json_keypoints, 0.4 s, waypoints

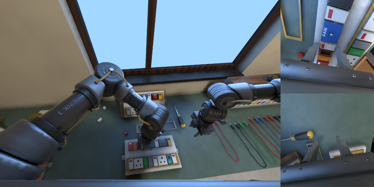R 368 -311 121, 0 0 -100, -99 -11 0, 50. L 311 -20 69, -2 14 -99, -99 -11 0, 50. Base. Head 0 48. Camera 130 0 705, 67 0 -74, 0 -100 0
{"right": {"points": [368.7, -311.1, 241.5, 402.8, -307.3, 121.3, 333.5, -314.9, 121.6]}, "left": {"points": [312.9, -36.2, 187.6, 276.2, -23.6, 68.8, 345.5, -15.8, 68.6]}, "base": [0.0, 0.0, 0.000], "head": [0.001, 0.837]}

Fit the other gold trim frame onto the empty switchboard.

{"right": {"points": [378.6, -285.9, 231.5, 425.7, -280.9, 111.3, 330.5, -291.3, 111.7]}, "left": {"points": [336.9, 7.1, 197.8, 298.7, 6.6, 78.8, 362.9, 34.0, 78.6]}, "base": [-0.2, 0.0, 0.000], "head": [0.000, 0.837]}
